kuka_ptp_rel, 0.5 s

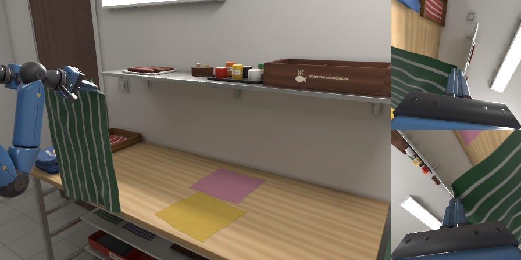R joints -4 20 143 -3 -92 -62, 575 -197 532, 94 0 -33, -30 45 -84, 2. L joints -18 20 141 -17 -91 -84, 575 122 531, 94 -1 -33, 33 0 94, 2. Torso joints 799. Base. Camera -180 -1111 724, 80 51 -30, 53 -85 -2

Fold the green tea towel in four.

R: PTP_REL {A1 0.51, A2 -9.58, A3 -7.66, A4 0.33, A5 16.00, A6 1.22}
R: GRIP(0.9)
L: PTP_REL {A1 0.95, A2 -9.15, A3 -7.50, A4 0.16, A5 15.03, A6 4.16}
L: GRIP(0.0)
